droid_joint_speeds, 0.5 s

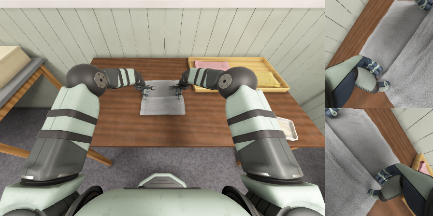R joints 107 -1 23 62 22 -21 -15, 636 -104 27, -25 -1 -97, 96 10 -25, 31, tips 12 18 104, 18 61 105, 3 61 105, -10 61 103. L joints 110 -2 18 65 16 -20 -8, 632 108 27, -24 -1 -97, -97 8 24, 31, tips 13 -17 104, 18 -61 105, 3 -61 105, -10 -61 102. Torso joints 701. Base. Head 0 55. Camera 128 0 623, 57 0 -82, 0 -100 0

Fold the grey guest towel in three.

[-0.03, 0.00, -0.01, -0.02, -0.06, 0.25, 0.00, 0.62, 0.000, 0.000, 0.000, 0.000, 0.000, 0.000, 0.000, 0.000, 0.000, 0.000, 0.000, 0.000, -0.03, -0.01, -0.02, -0.02, -0.03, 0.24, 0.00, 0.62, 0.000, 0.000, 0.000, 0.000, 0.000, 0.000, 0.000, 0.002, 0.000, 0.000, 0.000, 0.000, 0.000, 0.000, 0.000, 0.000, 0.00, 0.00]
